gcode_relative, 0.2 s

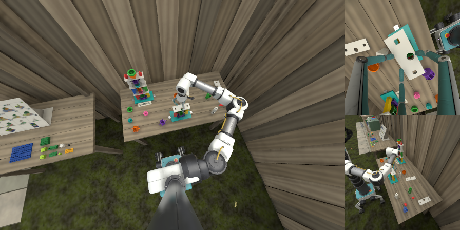R 526 -190 158, -1 -1 -100, -53 85 0, 61, tips 0 -33 198, 43 23 200, -27 12 198. Base. Camera 114 -21 1081, 35 -8 -93, -23 -97 0

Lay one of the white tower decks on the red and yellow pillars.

G91 G1 X-5.2 Y0.6 Z-1.0 A0.0 B0.0 C0.0 S46.4
